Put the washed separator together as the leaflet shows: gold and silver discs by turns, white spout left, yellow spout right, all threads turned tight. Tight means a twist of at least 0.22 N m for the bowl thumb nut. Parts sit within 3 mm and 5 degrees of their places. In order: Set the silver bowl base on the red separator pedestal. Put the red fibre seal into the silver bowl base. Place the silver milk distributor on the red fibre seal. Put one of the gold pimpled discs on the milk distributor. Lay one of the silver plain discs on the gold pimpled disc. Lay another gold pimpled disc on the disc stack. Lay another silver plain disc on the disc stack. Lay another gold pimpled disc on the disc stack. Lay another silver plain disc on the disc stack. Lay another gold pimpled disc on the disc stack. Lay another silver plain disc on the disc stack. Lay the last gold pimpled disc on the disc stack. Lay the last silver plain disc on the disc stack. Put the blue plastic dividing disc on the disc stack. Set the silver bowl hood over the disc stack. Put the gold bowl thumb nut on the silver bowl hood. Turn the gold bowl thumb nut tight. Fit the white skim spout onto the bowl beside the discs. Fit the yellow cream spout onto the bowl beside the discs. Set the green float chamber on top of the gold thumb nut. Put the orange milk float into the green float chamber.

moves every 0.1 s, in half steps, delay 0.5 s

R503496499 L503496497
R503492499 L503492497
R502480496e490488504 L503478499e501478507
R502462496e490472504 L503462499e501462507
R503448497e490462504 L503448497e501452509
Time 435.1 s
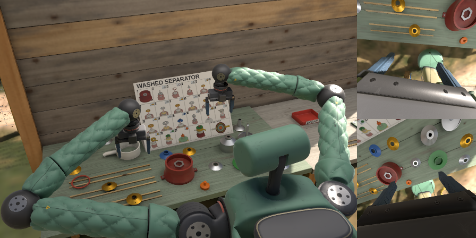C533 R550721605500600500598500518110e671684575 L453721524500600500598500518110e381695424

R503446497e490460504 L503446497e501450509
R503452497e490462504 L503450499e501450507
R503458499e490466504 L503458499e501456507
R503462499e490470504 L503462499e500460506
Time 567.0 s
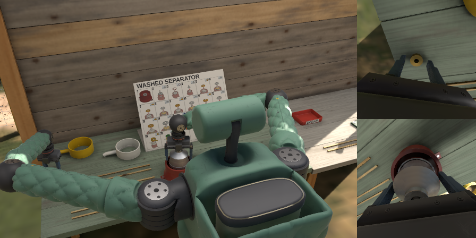C533 R498775581500600500600500503110e621705608 L329799587500600500600500494056e354700469

hold
hold
hold
hold
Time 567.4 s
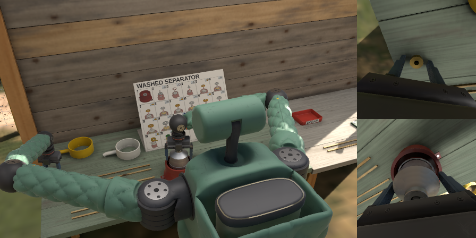C533 R498775581500600500600500503110e621705608 L329800587500600500600500494056e354699469

R503484499
R503458499
R504430499
R513408500
R531406502
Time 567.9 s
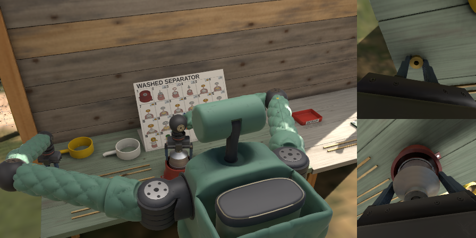C533 R498775581500600500600500503110e621705608 L329800587500600500600500494033e354699469

R558418509
R581444515500500500474e581474481 L507482498
R597476519e593494475 L511460498
R603504521e597512470 L530440498
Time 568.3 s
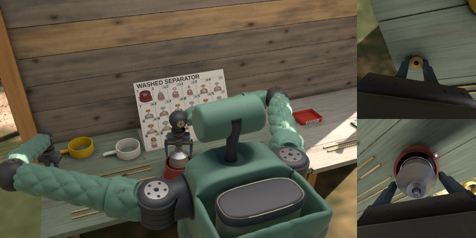C533 R499765581500600500600500503110e623698608 L329800587500600500600500494033e354699469

R605520521e601518465 L561432496
R604528519 L589438495
R602532518 L601448495
R601536520 L609458497e503486510
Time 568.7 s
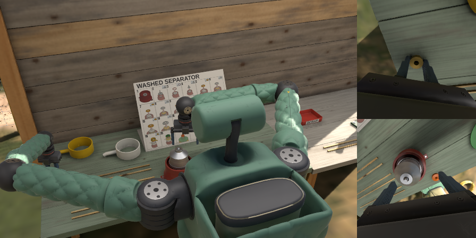C533 R512750584499600501600501503110e640692603 L330799587500600500600500494033e354698468

R597538521 L607466497e505484516
R597540519 L611468496e505488521
R597542519 L610470494e507486523
R597542519 L614470495
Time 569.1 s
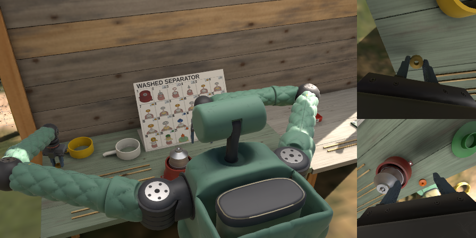C533 R533755588499600501600501503084e663696594 L344786586499600501600501494033e353693463

R595542518e572516440 L611470496
R593546518e563512441 L613472497
R591548519e558512442 L611472498
R583548516 L611474496
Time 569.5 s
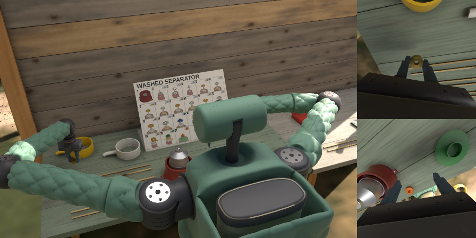C533 R554764593499600500600501503084e683701581 L367779585499600500600501494033e353689463

R570546512 L611472496
R550540509 L608472495e517484550
R532534507 L608472495e521478556
R516524501 L609472496e523480561
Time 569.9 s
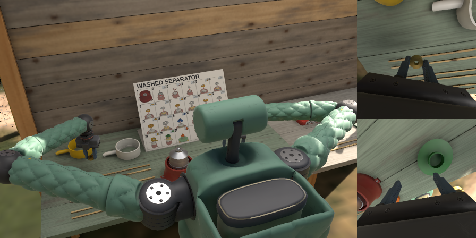C533 R576775597499600500600501503084e698704567 L393773585499600500600501494033e354686468

L610474494e526484564
L612472494e526486564
L610472494e532484568
L608472495e537480572
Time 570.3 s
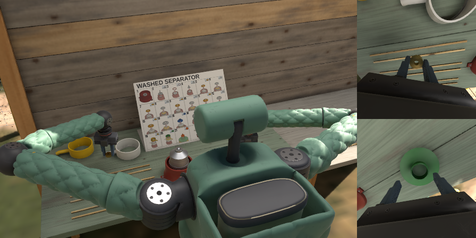C533 R587783600499600500600501503084e705706558 L414768584499600500600501494033e357682476

L610472494e538482573
L608472493e544482574
L608472495e548480576
L608472495e552482577
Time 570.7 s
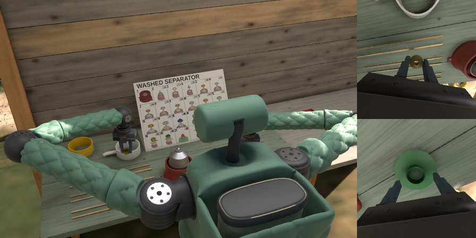C533 R589786600499600500600501503084e706706558 L438763584499600500600501494033e363678488

L606474494e554484576
L602476493e555486572
L593480494e555488568
L580484496e551494560
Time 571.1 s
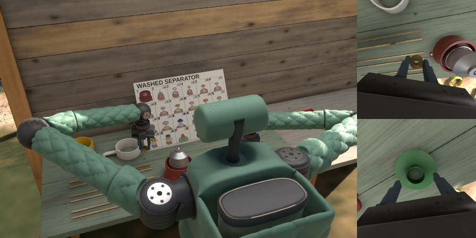C533 R589786600500600500600500503084e706706558 L464757583499600500600501494033e371672503

L567488496e546496552
L551496494e537502540
L535502495e526504530
L520506496
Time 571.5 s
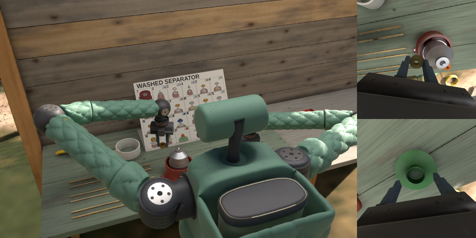C533 R589786600499600500600501503084e706706558 L484753582499600500600501494033e382667516

hold
hold
L499496497
hold
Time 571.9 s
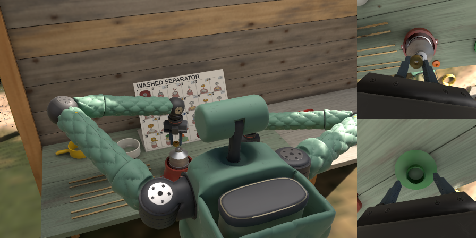C533 R589786600499600500600501503084e706706558 L497752582499600500600501494033e390666524

hold
hold
hold
hold
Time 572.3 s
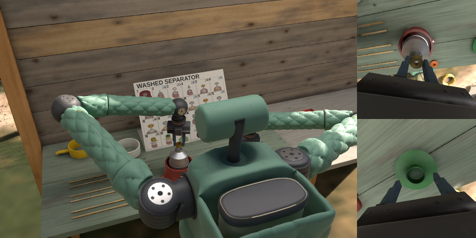C533 R589786600500600500600500503084e706706558 L499753582499600500600501494033e390666525

R496496499 L495498496
R494496498
L495498496
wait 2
L501502498
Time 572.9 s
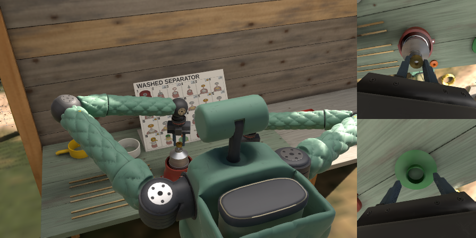C533 R588786600499600500600501503084e705706558 L498753582499600500600501494033e390666525

L501506498
L498512499
L498514499
L499510497
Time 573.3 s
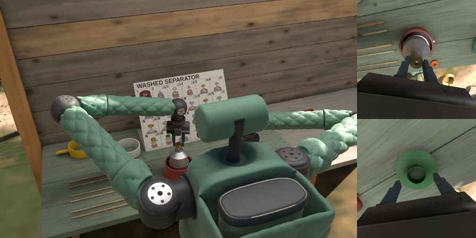C533 R588786600499600500600501503084e705706559 L498753582499600500600501494033e390666525

hold
hold
L499500497500544500500
L499500497500590500500e500520506
